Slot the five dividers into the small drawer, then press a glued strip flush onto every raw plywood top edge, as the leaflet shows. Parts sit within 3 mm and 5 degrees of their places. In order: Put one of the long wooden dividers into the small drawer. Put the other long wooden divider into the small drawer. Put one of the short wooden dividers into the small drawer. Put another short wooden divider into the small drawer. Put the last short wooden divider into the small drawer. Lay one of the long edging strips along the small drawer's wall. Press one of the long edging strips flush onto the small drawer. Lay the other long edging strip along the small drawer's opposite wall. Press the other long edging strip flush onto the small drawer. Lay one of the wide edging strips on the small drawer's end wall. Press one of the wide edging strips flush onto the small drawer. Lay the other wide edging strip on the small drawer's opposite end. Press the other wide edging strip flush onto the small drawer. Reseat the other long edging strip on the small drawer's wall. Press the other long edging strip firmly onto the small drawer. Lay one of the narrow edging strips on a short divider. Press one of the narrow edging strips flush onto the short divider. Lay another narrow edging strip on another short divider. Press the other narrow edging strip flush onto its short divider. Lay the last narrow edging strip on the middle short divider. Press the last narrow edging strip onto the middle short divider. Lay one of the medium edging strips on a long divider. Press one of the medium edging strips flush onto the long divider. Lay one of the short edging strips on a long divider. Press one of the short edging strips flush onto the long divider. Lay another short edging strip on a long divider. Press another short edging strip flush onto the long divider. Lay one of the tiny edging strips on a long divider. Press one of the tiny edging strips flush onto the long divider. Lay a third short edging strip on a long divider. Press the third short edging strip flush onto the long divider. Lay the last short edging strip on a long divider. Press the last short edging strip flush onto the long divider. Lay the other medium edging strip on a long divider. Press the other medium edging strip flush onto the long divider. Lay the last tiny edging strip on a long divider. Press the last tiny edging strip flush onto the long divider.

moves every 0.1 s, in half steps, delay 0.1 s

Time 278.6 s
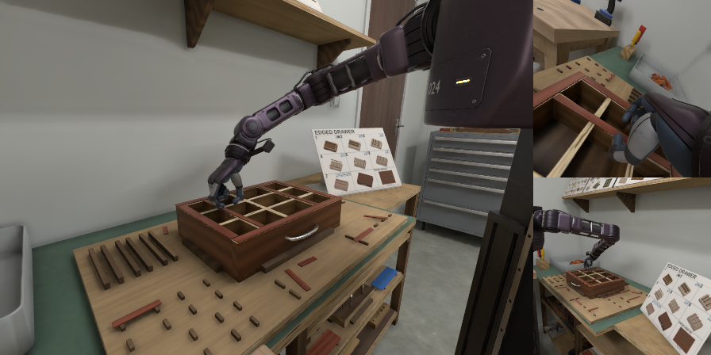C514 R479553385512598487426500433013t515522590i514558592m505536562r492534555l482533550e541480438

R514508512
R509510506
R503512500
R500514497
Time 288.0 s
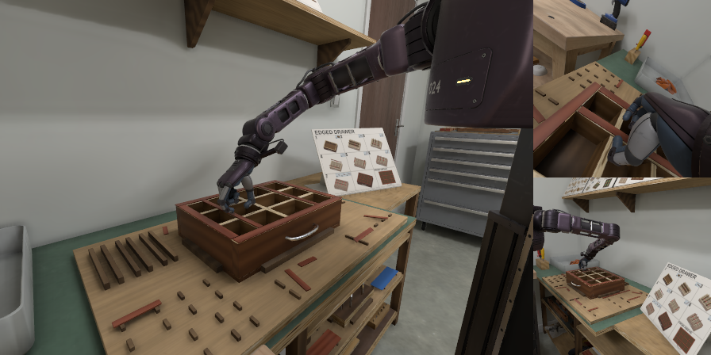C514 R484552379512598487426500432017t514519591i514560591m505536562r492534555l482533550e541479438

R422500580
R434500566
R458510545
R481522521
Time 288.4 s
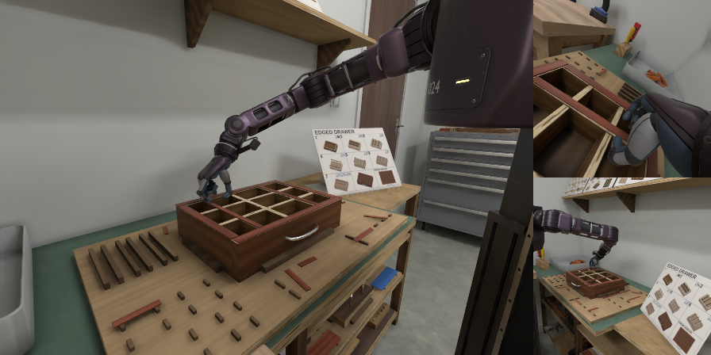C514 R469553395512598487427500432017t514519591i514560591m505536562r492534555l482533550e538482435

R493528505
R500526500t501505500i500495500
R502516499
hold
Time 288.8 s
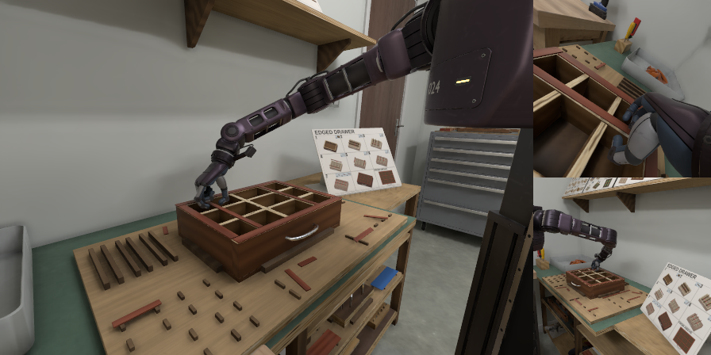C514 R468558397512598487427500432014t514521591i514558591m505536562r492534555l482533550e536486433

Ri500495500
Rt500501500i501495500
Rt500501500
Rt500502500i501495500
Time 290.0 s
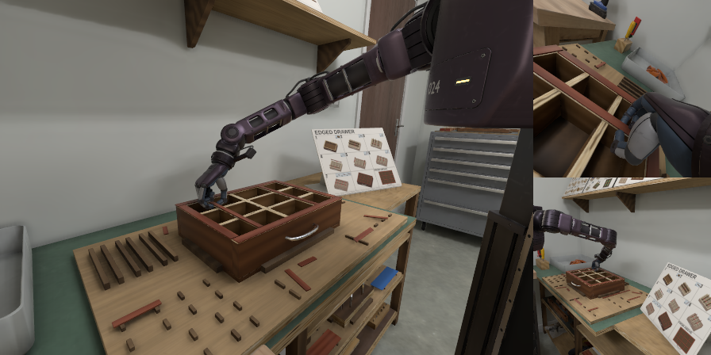C514 R467558397512598487426500432003t515527590i516548591m505536561r492534555l482533549e536486433

Rt500497501i499505500r500500501l500500501
Rt500494501i500506500
Ri499507500
Rt500497500
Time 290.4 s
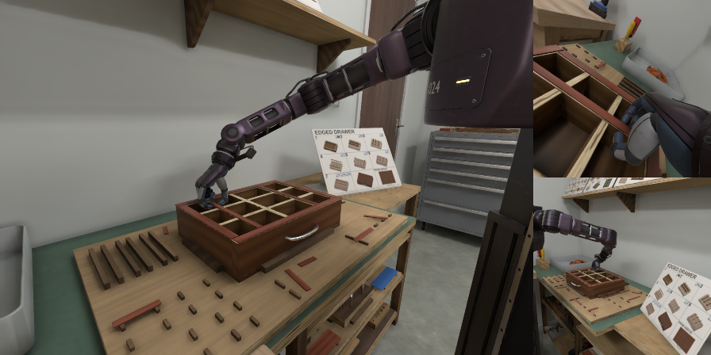C514 R468558397512598487426500432009t515523591i515554592m505536562r492534555l482533550e536486433

hold
R500496497
R500486497
R500474497e500480507
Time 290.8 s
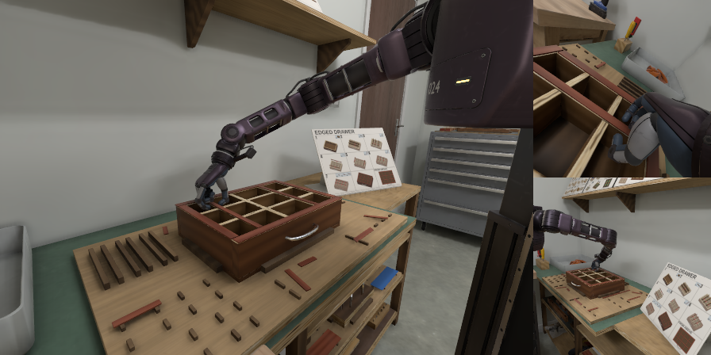C514 R468557397512598487426500432013t514521591i514558592m505536562r492534555l482533550e536486433

R502468499
R503472498
R502482499
hold
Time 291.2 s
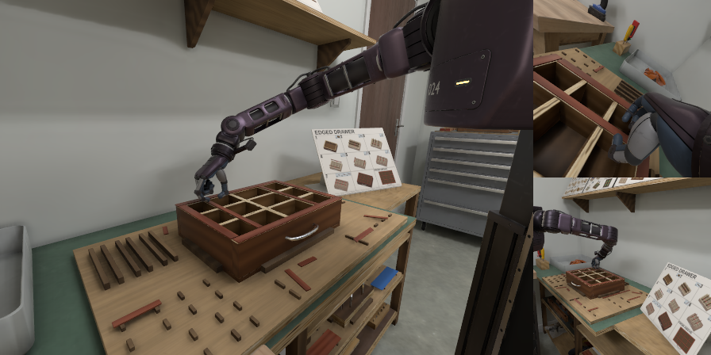C514 R468552397512598487426500432013t514521591i514558592m505536562r492534555l482533550e536482435

hold
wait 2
R509500506
R516502513
R518506514
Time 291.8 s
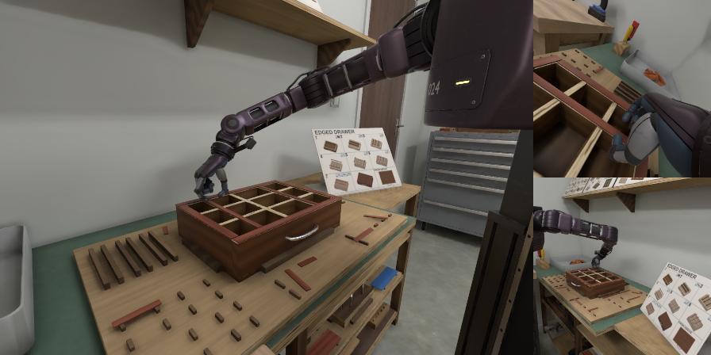C514 R468552397512598487426500432013t514521591i514558592m505536562r492534555l482533550e537482435

R514508512
R508510504
R503512500
R500514497
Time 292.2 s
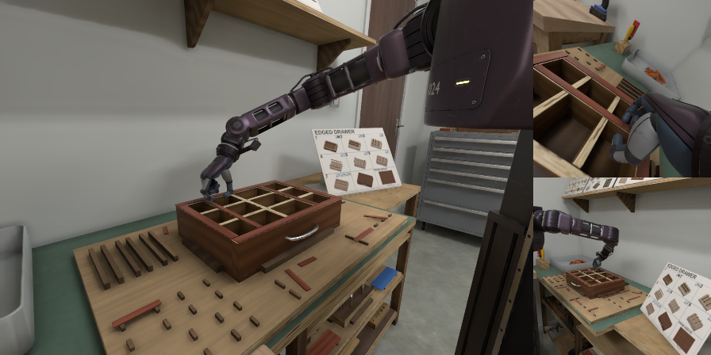C514 R471554400512598487426500432013t514521591i514558592m505536562r492534555l482533550e539483436

R502514499
R500510497
R502508499
hold
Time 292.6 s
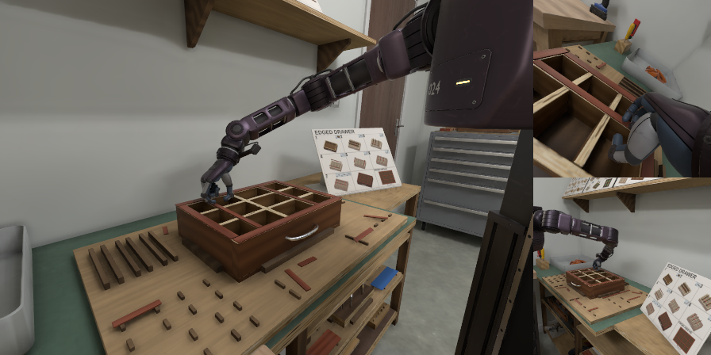C514 R470556400512598487426500432013t514521591i514557590m505536562r492534555l482533550e539485435

hold
R503492490t499497500i499504502
R504480478i499505503
R500476448i499505502
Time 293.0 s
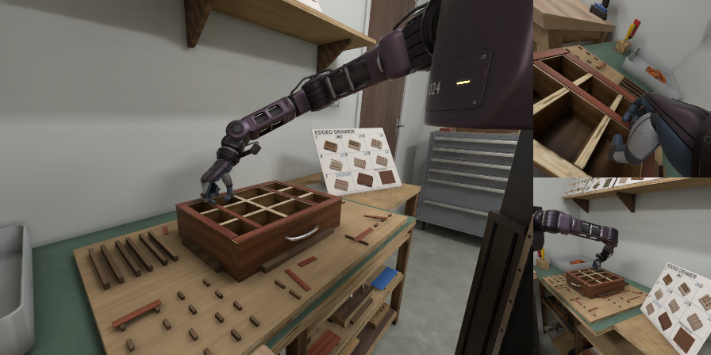C514 R471555399512598487426500432015t514520591i514559592m505536562r492534555l482533550e539484435

R500480424t500499500i500501500e476480490
R501490411
R500498414i500499499
R500506434
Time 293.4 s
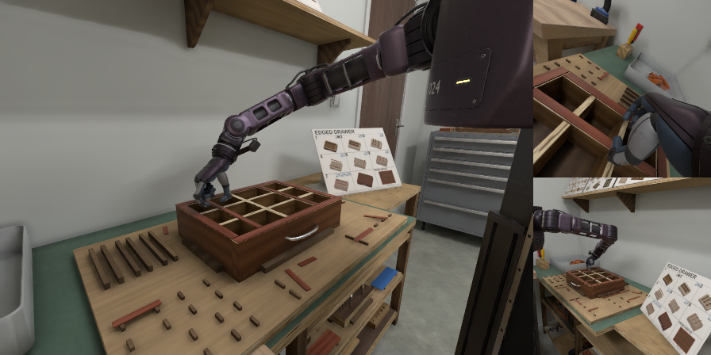C514 R470553383512598487426500432017t514519591i514561592m505536562r492534555l482533550e533481433

R501510460
R503512480
R501512492
R500512497
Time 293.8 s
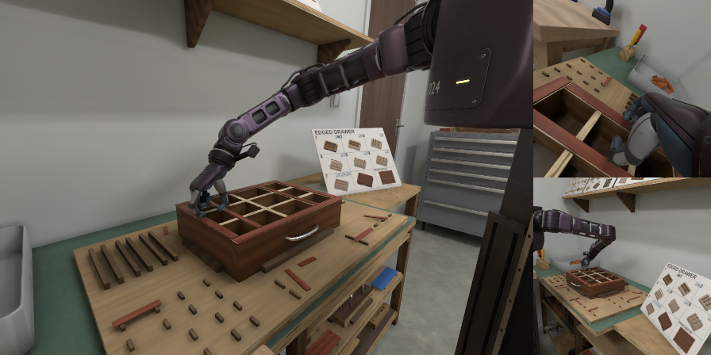C514 R470555377512598487427500432017t514518591i514561592m505536562r492534555l482533550e531481431

R500514497
R502510499
R503510500
hold
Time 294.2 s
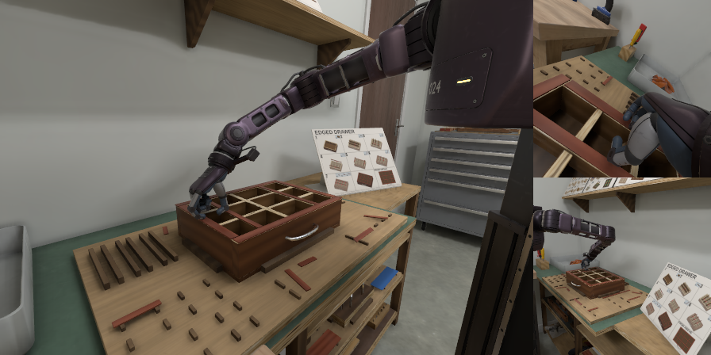C514 R470556377511598487426499432017t514518591i514559590m505536562r492534555l482533550e531483430

hold
R504490499
R504470499i499502503
R502440499e504460512
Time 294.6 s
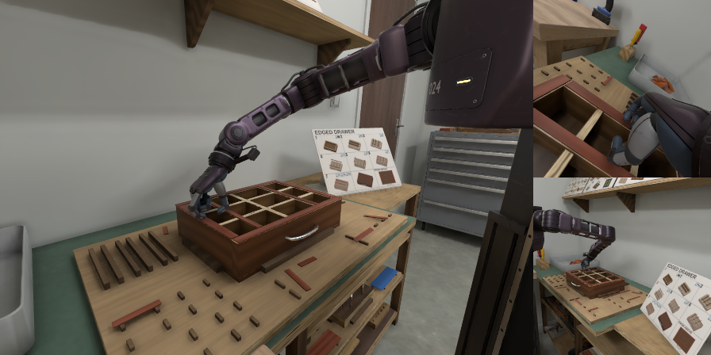C514 R470555377512598487426500432017t514518591i514560591m505536562r492534555l482533550e531482431

R502422499i500499500
R500430497i500499499
R500450497
R502474499
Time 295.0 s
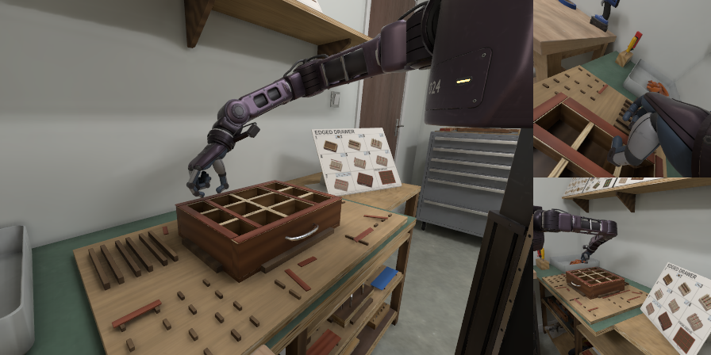C514 R470542377512598487426500432017t514518591i514560592m505536562r492534555l482533550e532475433

hold
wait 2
B500500498
B500500490
B500500479
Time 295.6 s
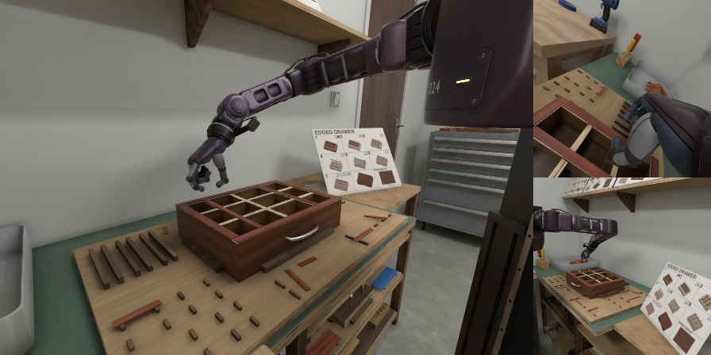C514 R470540378512598487426500432017t514518591i514560592m505536562r492534555l482533550e534473434

B500500468
B500500458
B500500447
B500500438
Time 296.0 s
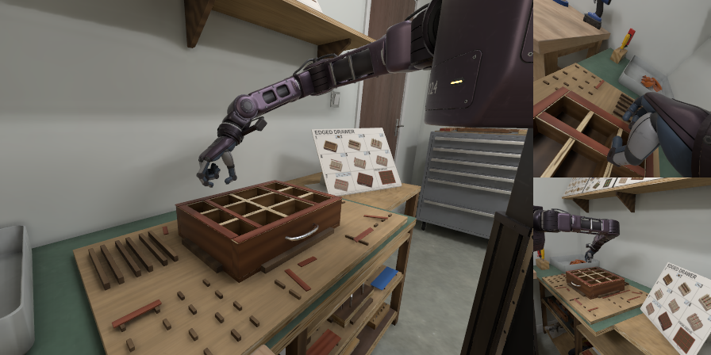C514 R475540387511598486421500439017t514518591i514560592m505536562r492534555l482533550e542473438

B500500433
B500500427
B500500422
R500498497 B500500419
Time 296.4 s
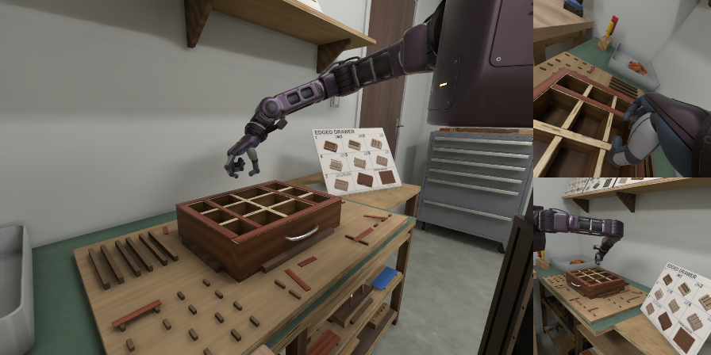C514 R490540411508598484410500457017t514518591i514560592m505536562r492534555l482533550e570473446

B500500416
B500500417
B500500418
B500500421
